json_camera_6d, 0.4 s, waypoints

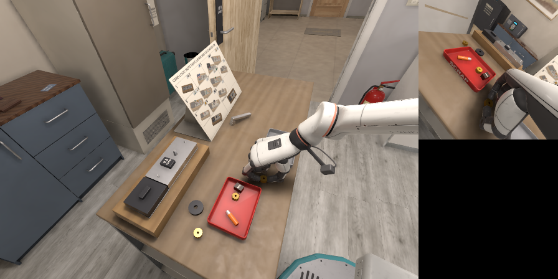R 187 142 666, 7 71 70, -98 -6 16, 7, tips 24 45 154, 25 85 156, 9 61 99, -14 57 89, -30 57 80. Base. Camera 581, -7 -71 -70
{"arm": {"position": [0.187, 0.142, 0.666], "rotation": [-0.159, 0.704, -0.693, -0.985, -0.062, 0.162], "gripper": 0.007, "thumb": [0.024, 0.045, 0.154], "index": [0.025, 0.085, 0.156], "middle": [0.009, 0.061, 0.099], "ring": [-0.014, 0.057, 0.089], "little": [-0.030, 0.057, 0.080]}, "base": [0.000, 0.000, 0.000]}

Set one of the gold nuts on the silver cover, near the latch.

{"arm": {"position": [0.165, 0.117, 0.655], "rotation": [-0.165, 0.701, -0.694, -0.984, -0.066, 0.167], "gripper": 0.000, "thumb": [0.025, 0.051, 0.151], "index": [0.026, 0.079, 0.153], "middle": [0.009, 0.061, 0.092], "ring": [-0.014, 0.058, 0.082], "little": [-0.030, 0.058, 0.075]}, "base": [0.000, 0.000, 0.000]}
